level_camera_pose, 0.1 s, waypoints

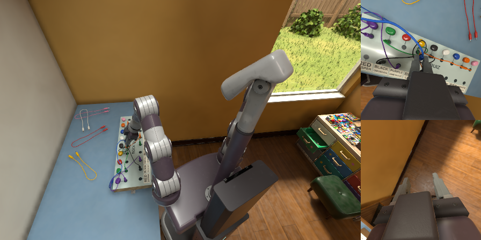R 501 783 844, 29 84 46, 71 13 -69, 60. L -281 870 673, -43 90 -3, -31 -11 94, 11. Base. Camera 1043, 3 70 71, 100 -5 0
R625696461529584546571513431060 L430717418457590497469489594011 B500500500

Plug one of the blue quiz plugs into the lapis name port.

L447730422437577490484499599000
